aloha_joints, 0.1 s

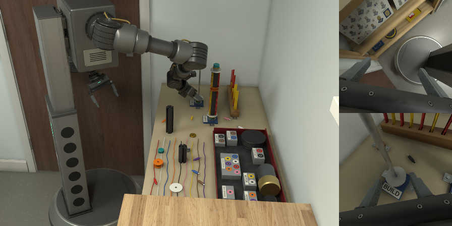R joints 74 14 -127 94 -17 -58 -45, 576 -74 827, 70 15 -69, 21 -98 0, 64. L joints -29 28 -68 136 55 -60 106, 134 106 807, 30 -35 -89, -95 -18 -25, 110. Torso joints 820. Base. Camera -273 -1612 1814, 35 77 -53, 91 -41 1
[-0.504, 0.495, -1.180, 2.372, 0.957, -1.044, 1.859, 1.00, 1.294, 0.248, -2.219, 1.648, -0.300, -1.006, -0.789, 0.59, 0.820, 0.000, 0.000, 0.000]

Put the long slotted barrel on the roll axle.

[-0.508, 0.488, -1.176, 2.373, 0.963, -1.045, 1.844, 1.00, 1.338, 0.361, -2.325, 1.848, -0.037, -1.044, -1.031, 0.46, 0.820, 0.000, 0.000, 0.000]
